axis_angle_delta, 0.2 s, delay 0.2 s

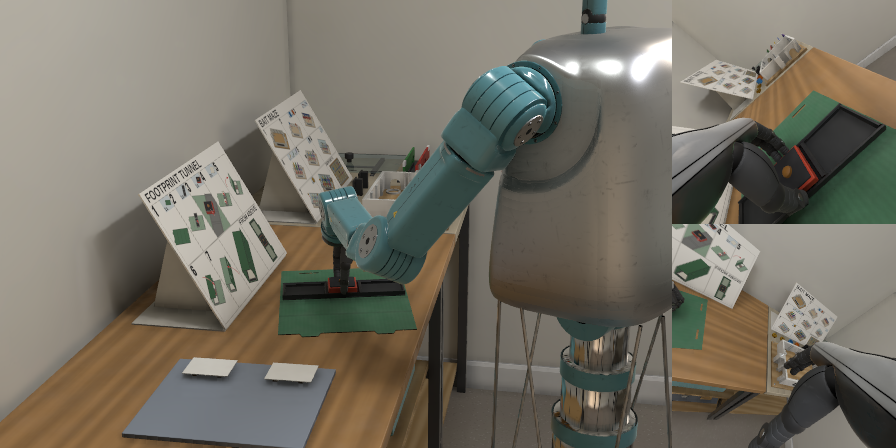R 441 -316 252, 0 0 -100, 100 0 0, 96, tips 15 -12 123, 21 106 124, 4 106 125. L 542 64 27, 4 1 -100, -72 70 -2, 53, tips 15 -12 125, 21 -81 126, 4 -81 125. Base. Camera -674 1331 733, 66 -68 -32, -72 -69 -3

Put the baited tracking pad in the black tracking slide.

left position: 0.0 -0.1 -0.1; gripper: 5.3; thumb: 0.0 0.1 0.0; index: 0.0 -0.1 0.0; middle: 0.0 -0.1 0.0
base: 0.0 0.0 0.0
